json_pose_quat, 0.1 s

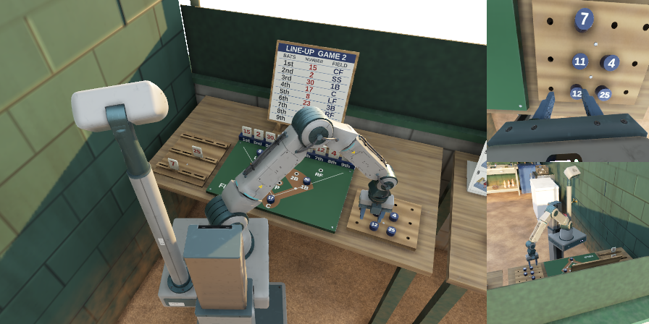R 203 -513 869, 0 0 -100, -24 -97 0, 52. Base. Camera -600 -130 1990, 70 7 -71, 4 -100 -5
{"arm": {"position": [0.203, -0.513, 0.869], "rotation": [0.001, 0.993, -0.118, 0.002], "gripper": 0.052}, "base": [0.000, 0.000, 0.000]}

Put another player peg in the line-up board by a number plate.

{"arm": {"position": [0.192, -0.529, 0.864], "rotation": [0.003, 0.993, -0.119, 0.002]}}
